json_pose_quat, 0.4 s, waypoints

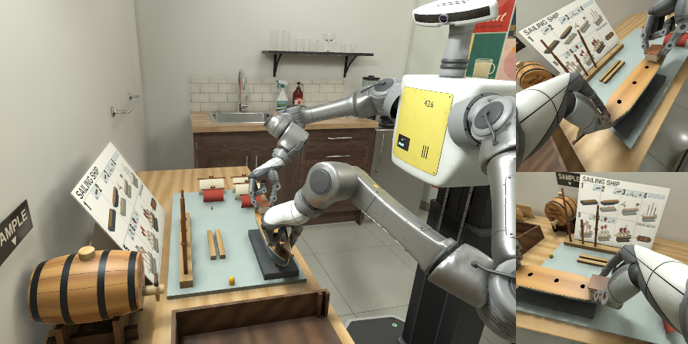R 556 -42 113, 1 45 -89, 100 -6 -2, 13, tips 15 31 134, 19 72 135, 7 49 68, -11 47 60. L 548 176 107, -13 -19 -97, -91 41 4, 2, tips 16 -37 134, 17 -62 135, 7 -49 68, -11 -46 60. Base. Camera 721 843 536, -15 -93 -34, -99 15 2
{"right": {"position": [0.556, -0.042, 0.113], "rotation": [0.166, -0.708, -0.667, -0.162], "gripper": 0.013, "thumb": [0.015, 0.031, 0.134], "index": [0.019, 0.072, 0.135], "middle": [0.007, 0.049, 0.068], "ring": [-0.011, 0.047, 0.060]}, "left": {"position": [0.548, 0.176, 0.107], "rotation": [0.105, 0.541, -0.833, 0.045], "gripper": 0.002, "thumb": [0.016, -0.037, 0.134], "index": [0.017, -0.062, 0.135], "middle": [0.007, -0.049, 0.068], "ring": [-0.011, -0.046, 0.060]}, "base": [0.000, 0.000, 0.000]}

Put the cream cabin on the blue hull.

{"right": {"position": [0.557, -0.042, 0.100], "rotation": [0.166, -0.709, -0.667, -0.160], "gripper": 0.000, "thumb": [0.023, 0.064, 0.121], "index": [0.022, 0.039, 0.122], "middle": [0.007, 0.048, 0.068]}, "left": {"position": [0.549, 0.176, 0.106], "rotation": [0.106, 0.541, -0.833, 0.044], "gripper": 0.000, "thumb": [0.020, -0.060, 0.125], "index": [0.021, -0.040, 0.126], "middle": [0.007, -0.048, 0.068], "ring": [-0.011, -0.047, 0.060]}}
